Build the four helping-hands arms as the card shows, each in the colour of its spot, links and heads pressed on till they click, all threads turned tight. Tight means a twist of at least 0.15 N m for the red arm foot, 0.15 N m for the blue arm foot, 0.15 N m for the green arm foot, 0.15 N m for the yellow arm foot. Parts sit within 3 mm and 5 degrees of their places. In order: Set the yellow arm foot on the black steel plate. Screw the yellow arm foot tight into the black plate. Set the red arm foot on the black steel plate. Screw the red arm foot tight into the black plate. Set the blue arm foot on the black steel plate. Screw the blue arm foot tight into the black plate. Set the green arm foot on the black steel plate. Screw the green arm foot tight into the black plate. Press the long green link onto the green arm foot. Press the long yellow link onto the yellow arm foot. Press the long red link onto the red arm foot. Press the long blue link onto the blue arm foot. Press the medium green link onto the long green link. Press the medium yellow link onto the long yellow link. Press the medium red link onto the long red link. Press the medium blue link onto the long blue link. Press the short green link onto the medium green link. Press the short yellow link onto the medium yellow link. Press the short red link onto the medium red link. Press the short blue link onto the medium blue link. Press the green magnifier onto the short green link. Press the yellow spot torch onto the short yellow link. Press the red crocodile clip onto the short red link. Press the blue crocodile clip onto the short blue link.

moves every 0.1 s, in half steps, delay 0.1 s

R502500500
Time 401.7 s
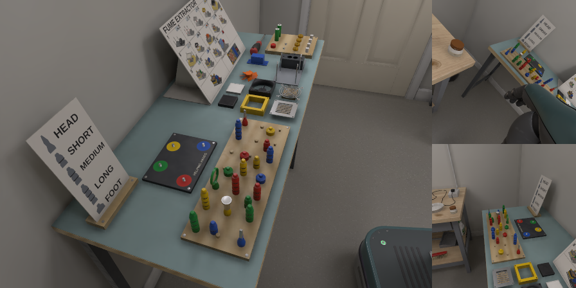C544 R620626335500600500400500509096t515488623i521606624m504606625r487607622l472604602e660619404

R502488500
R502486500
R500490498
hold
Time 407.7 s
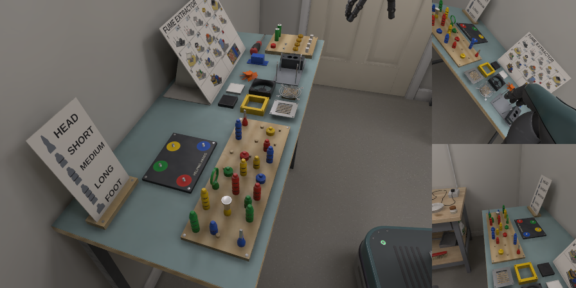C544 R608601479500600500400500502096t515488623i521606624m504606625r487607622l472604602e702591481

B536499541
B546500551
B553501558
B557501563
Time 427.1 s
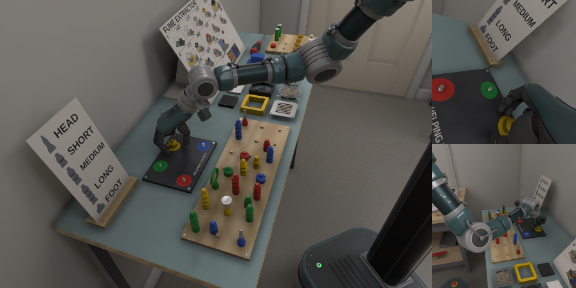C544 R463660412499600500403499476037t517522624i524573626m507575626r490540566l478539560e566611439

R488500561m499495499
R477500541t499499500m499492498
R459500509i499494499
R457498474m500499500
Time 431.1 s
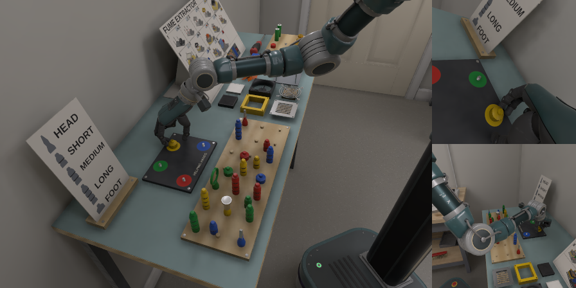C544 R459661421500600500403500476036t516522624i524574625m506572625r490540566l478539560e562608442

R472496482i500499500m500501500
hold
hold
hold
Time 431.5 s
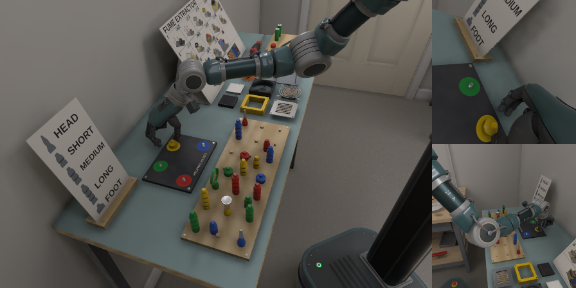C544 R454660419500600500403500476036t515521624i524572625m506572625r490540566l478539560e558607440

hold
R506500485
R510498471
R511498461
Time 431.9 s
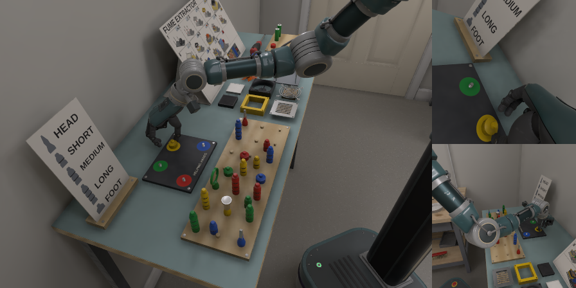C544 R454661417500600500403500476037t512520624i524572625m506572625r490540566l478539560e559608439

R515498458t505502500
R536498468t507505500
R556498487t506507500
R544498520t501502500
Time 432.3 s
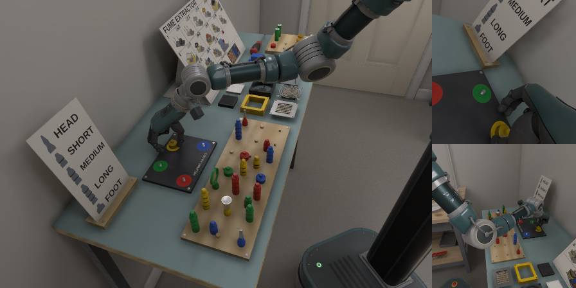C544 R459660411500600500403500476036t516521624i524572625m506572625r490540566l478539560e564611438

R515498544t499500500
R491498557t498499500
R485500557m498492498
R468500526m499492499
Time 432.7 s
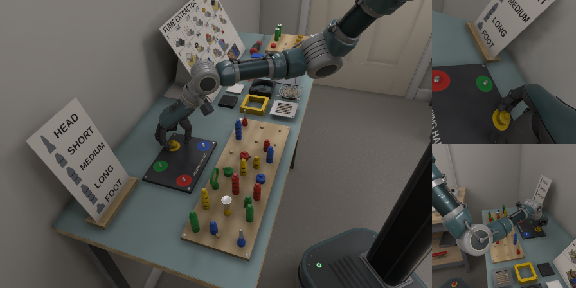C544 R461660418500600500403499476039t516522624i525577626m507575626r490540566l478539560e565608443

R455500492i498494499m500498500
R464498465m500501500
R491498459
R509498461i500501500m500501500
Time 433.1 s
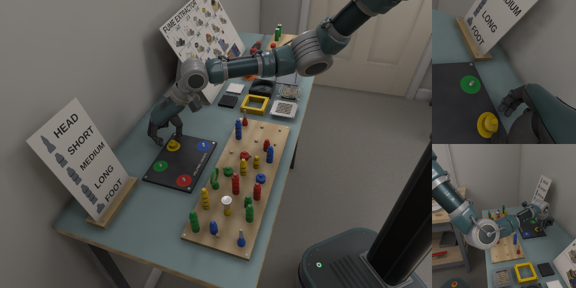C544 R454661417500600500403500476037t512520624i524572625m506572625r490540566l478539560e559608439

R517498460
R538498471t507505500
R556500487t506507499
R544500520t502502500
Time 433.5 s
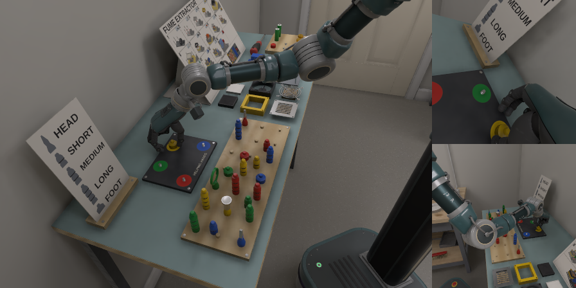C544 R459660411500600500403500476037t515521624i524572625m506572625r490540566l478539560e564610439

R515498542t499500500
R491498557
R483500558m499493498
R468500528i499498500m499491498
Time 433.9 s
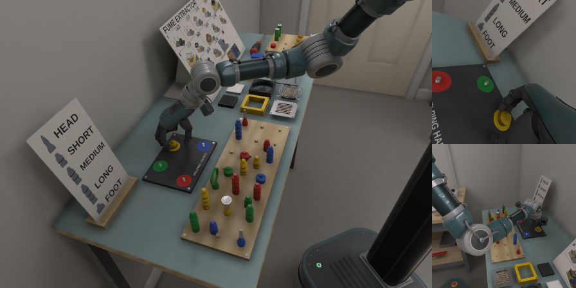C544 R461660417500600500403500476039t515522624i525576625m507576626r490540566l478539560e565608444

R455500492i498494500m500498500
R466496465
R489496460
R509498461i501500500m500501500
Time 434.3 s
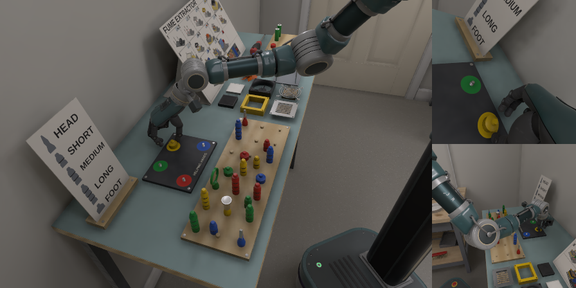C544 R454661417500600500403500476036t513520624i523572625m506571625r490540566l478539560e559607440

R515498464t505502500
R520502484t509504500
R521504513t508506500
R517504522t503503500
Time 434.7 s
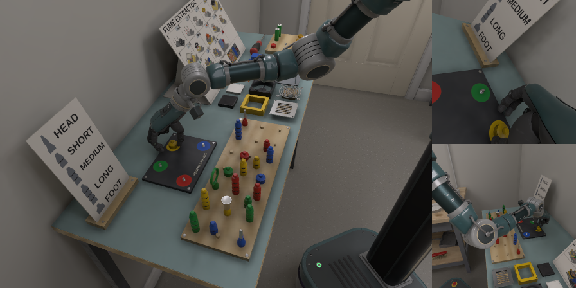C544 R457661413500600501403500476036t516520624i524572625m506572625r490540566l478539560e561609439

Rt499500500
hold
Rt498499500
hold
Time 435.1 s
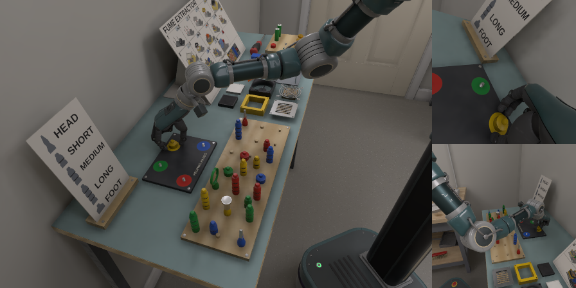C544 R458661415500600500403500476035t516522624i524572625m506572625r490540566l478539560e562609440

hold
R500498500t500502500i500497500m500497500
Rt500505500i500495500m500495500
Ri500495500
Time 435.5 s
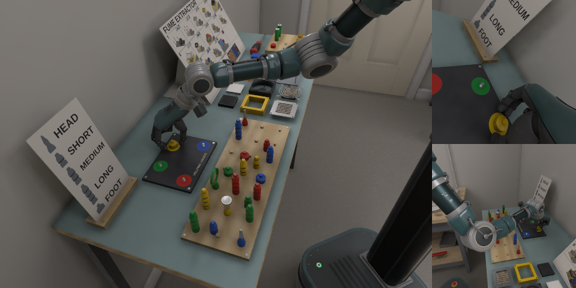C544 R458661415500600500403500476029t516524624i524568625m506569625r490540566l478539560e562609440

Rt499504500i500495500m500495500
Rt499504500i500495500m500495500
Rt500504500i500494500m500495500
Rt500499500i500494500m500495500
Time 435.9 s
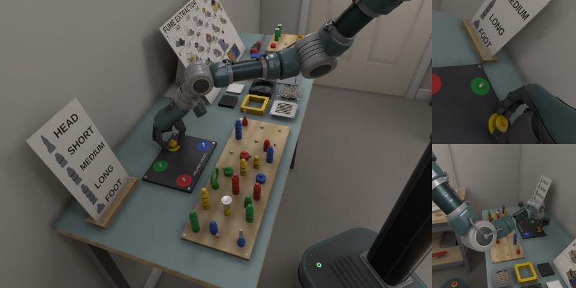C544 R458661415500600500403500476021t515527625i524563626m506564625r490540566l478539560e562609440

Ri500494500m500499500
Rt500508499i499497499m500497499
Rt501520495i498494497m500493497r500500498l501500498
Rt502528491i497490496m499489495r500500497
Rt502521493i498491497m499491496l501500497
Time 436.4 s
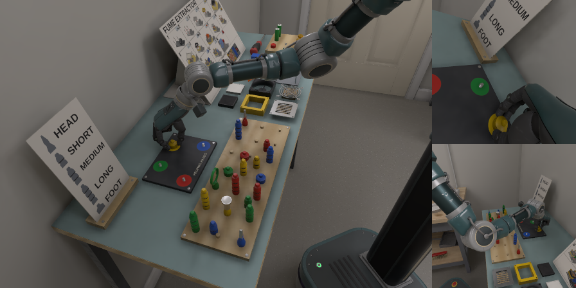C544 R458661415500600500403500476018t515528625i524561625m507563625r490540565l479539559e562609440

R502500498500502500500t502521493i498489496m499489496r500500497
R500498500500516500500t502521493i498488496r500500497l501500497
R500498500500532500500t502523492m500489495
R502498500500540500500t502525491i498487496m500488495r500500497l500500498
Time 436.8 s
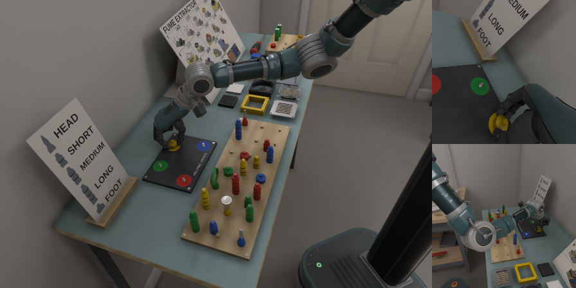C544 R458661415500600500401500483017t515529624i524561625m506562625r490540561l479539555e563610438

R502498500500542500500t504528490i498487495m500487494l500500498
R500498500500542502500t506529489i498486495m499486494r500501497l500500498
R500498502502542502500t508529489i497487495l500501498
R502498502502540500500i497488496
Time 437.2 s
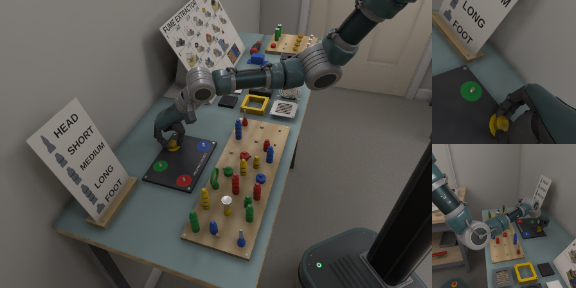C544 R458661415500600499401500512016t510529624i524558625m506562625r490541558l479539553e564614429

R500498502500540500500t511529489m500486493r499501499
R499498504500542500500
R501498504502542500500t512529489r499501499l500501499
R501498504502542500500
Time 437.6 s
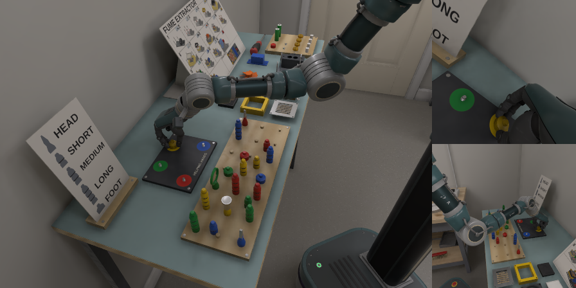C544 R458661415500600499408500539016t509529624i524558625m506562625r490542557l479540552e563615420

R501498504502542500500
R501498504500544500500t514530488m499485493r500501499l500501499e477492475
R501498506500544500500
R503498506502542500500t516530488e472488486
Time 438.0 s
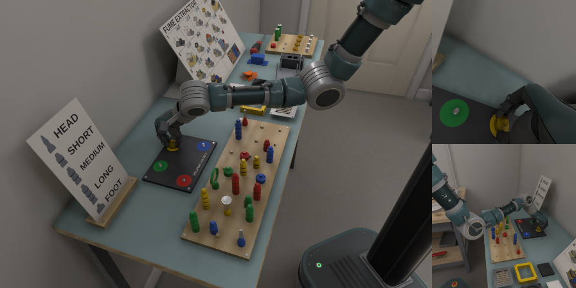C544 R458661415500600499423500563016t508529624i524557625m507563625r490542556l478542551e559614414

R503498506502540500500e470486496
R505498509502528500500t516530489m498483493
hold
Rt517530488i498492496m498483492
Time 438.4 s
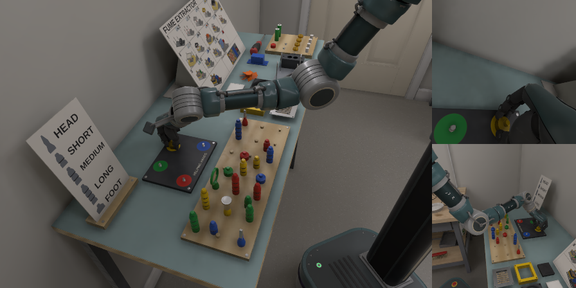C544 R457661415499600500438500578015t510529624i524555625m506564626r490543556l478542550e556613413

hold
R505498507t513523492i498494497m500487494
R503498504t502508498i499498499m501496498
R506498503t490494502i500501501m501501501
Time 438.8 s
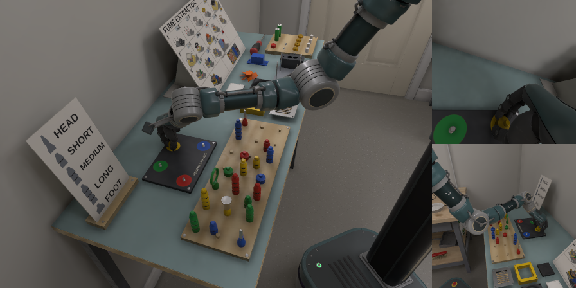C544 R457662415499600500438500579007t525536623i523554624m504562625r490543556l478542550e556613413

Rt487492501i500503501m500503501
R510494501500500498500t490493500i500503500m500503500
R518470498500490498500t490496499i500503500m500503500
R527444493500478498500t494498499i500502500m500503500
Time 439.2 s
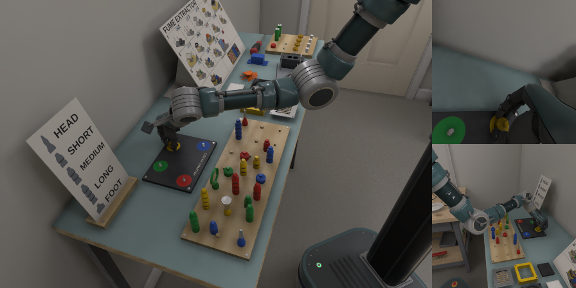C544 R458661415500600500439500579022t514526624i524559625m505565626r490543556l478542550e557613413

R552440484500454498500t499497500i500508500m500504500r500499504l501499503e554518553
R574456475500430498500t502499501m501502500l500499503e579518579
R588472473500418498500t504500501r500498507l501498506e593512594
R590476473500416500500l500499503e588498600
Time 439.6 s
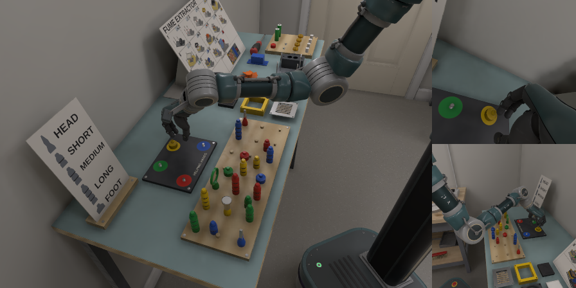C544 R469650413500600500415500553029t512524624i524567625m506569626r490542559l478541553e571616427

R590478471500414500500t502501500i499500500r500500504
R590480471500414498500r500500502l500500502
R590480471498414498500r500500502
R590480471498416498500
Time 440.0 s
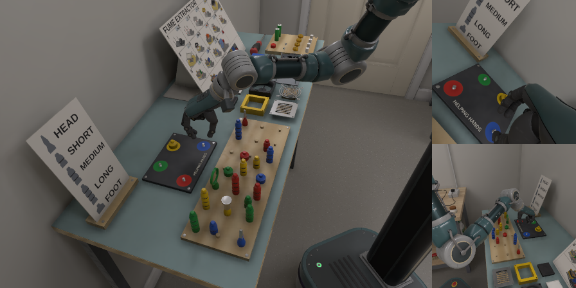C544 R486646408500600501400500497029t515525625i523568625m506569626r490541564l478540557e585611448

R590478471498416498500r500500502l501500502
R588478473498416498500
R580480476498424498500
R567484480498436498500l500499501
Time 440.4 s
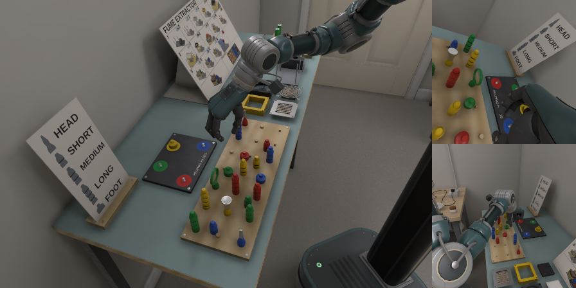C544 R504641403499600501418500443029t515525625i523568625m506569626r490541566l479540559e589597468

R542490485498462498500
hold
R504500497
R502500498500498500500
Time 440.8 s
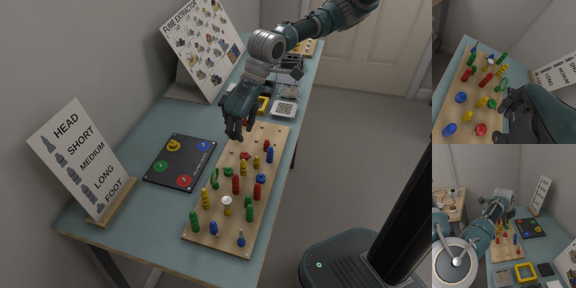C544 R511640401500600500433500426029t515525625i523568625m506569626r490541566l478539560e589592472

R502500500
R502500500500500500500
R500504500
R502528500
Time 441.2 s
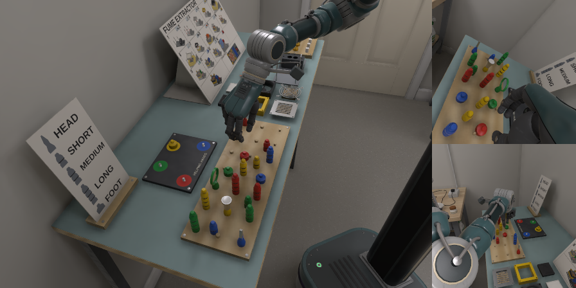C544 R511640401500600500433500426029t515525625i523568625m506569626r490541566l478539560e589592472

R504556501
R506578501
R504580501
R502568498
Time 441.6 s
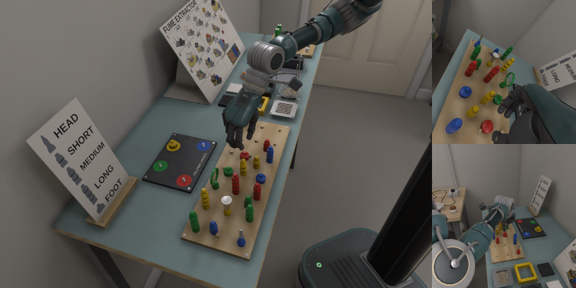C544 R511652401500600500433500426029t515525625i523568625m506569626r490541566l478539560e591595469

R500550498
R500526498
hold
hold
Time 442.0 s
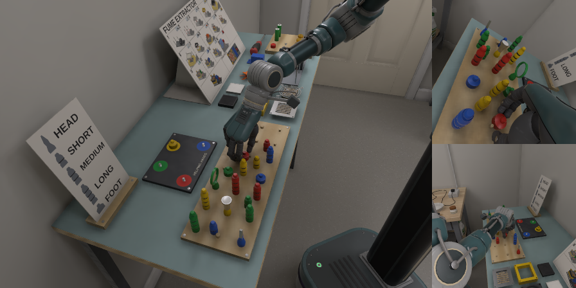C544 R511661401500600500433500426029t515525625i523568625m506569626r490541566l478539560e591597467

Rt500504500i500498500m500496500
Rt500506500i500496500m500494500
Ri500496500m500494500
Rt500505500i500496500m500494500
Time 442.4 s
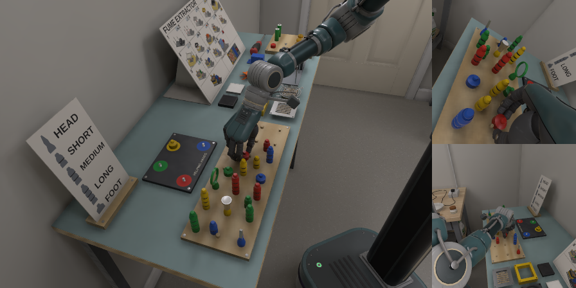C544 R511660401500600500433500426021t515528625i523566625m506564626r490541566l478539560e591597467

Rt500502499i500499500m500499499
Rt501509498i500497499m500496498r500500499l501500499
Rt502516495i499494498m500493496r500500497l501500497
Rt502520494i499491497m500491496
